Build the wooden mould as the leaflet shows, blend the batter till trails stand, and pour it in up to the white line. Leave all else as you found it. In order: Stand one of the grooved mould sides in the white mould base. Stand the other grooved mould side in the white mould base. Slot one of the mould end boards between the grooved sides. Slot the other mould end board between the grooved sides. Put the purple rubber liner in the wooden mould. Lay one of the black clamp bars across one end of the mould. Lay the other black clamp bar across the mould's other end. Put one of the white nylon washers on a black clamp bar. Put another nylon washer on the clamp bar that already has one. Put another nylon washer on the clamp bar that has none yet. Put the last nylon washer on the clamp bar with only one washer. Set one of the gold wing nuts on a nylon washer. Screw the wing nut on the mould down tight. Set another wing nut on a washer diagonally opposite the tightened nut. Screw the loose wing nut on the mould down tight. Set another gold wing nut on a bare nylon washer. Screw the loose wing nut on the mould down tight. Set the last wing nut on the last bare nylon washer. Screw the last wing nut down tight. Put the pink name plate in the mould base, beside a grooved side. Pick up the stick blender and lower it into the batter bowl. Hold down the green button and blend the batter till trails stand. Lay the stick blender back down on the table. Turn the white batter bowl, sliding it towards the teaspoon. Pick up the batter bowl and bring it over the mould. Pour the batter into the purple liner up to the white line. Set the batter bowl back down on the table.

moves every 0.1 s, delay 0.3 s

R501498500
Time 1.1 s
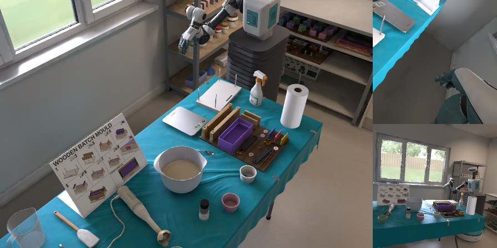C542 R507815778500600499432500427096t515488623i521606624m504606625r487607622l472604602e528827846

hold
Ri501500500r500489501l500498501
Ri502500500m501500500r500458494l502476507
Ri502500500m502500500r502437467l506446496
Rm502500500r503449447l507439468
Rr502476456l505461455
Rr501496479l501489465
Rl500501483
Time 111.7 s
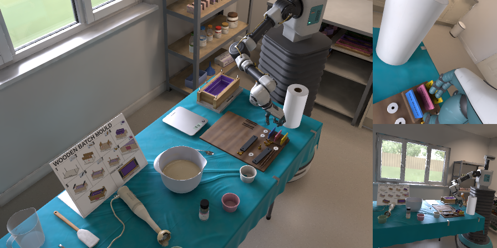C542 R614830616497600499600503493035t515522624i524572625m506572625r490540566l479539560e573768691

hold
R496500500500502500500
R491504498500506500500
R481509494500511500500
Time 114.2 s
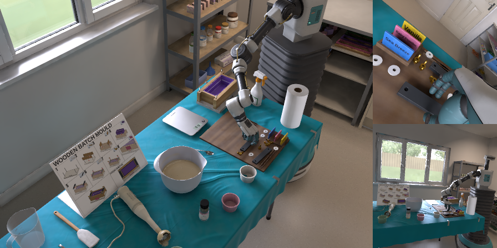C542 R583850604500600500577500436035t515522624i524572625m506572625r490540566l479539560e576771691

hold
hold
Rt500505500i500496500m500495500
hold
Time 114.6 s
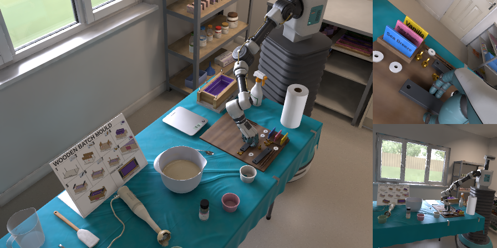C542 R583853604500600500577500436035t515522624i524572625m506572625r490540566l479539560e579773689

Rt500505500i500496500m500495500
Rt500505500i500496500m500495500
R501498501t500499500i500496500m500499500
Ri500499501
Rt500506499i500499500m500497499r500500499
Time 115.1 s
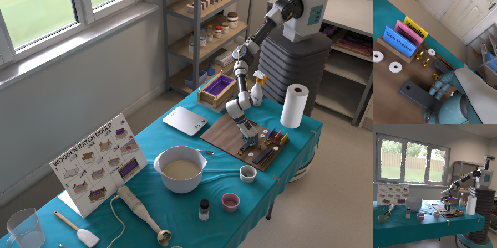C542 R583853604500600500577500436026t515526625i524568625m506567626r490540566l479539560e579773689

Rt501514497i499497499m500494498r500500497l500500498
Rt501517496i499494498m500492497l501500497
Rt501515496r500500497
Ri499492498m499491497r500500497l501501497
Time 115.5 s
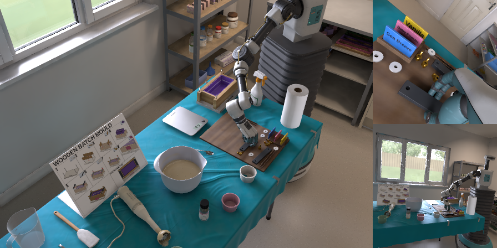C542 R583853604500600500577500436025t515526625i524567626m506566626r490540566l479539560e579773689

Ri499493498r500500497
Rr500500497l500500498
Rr500500497l500500498
hold
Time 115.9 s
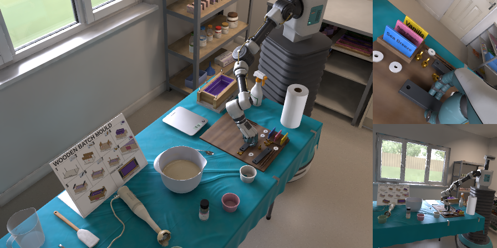C542 R583853604500600500577500436023t515528624i524566625m506566625r490540562l479540556e579773689

R501497501t501515496r500501498l500501498
R501495501
R502490501
R507481500500504500500m500492497r499501499l500501499
R513472500500508500500
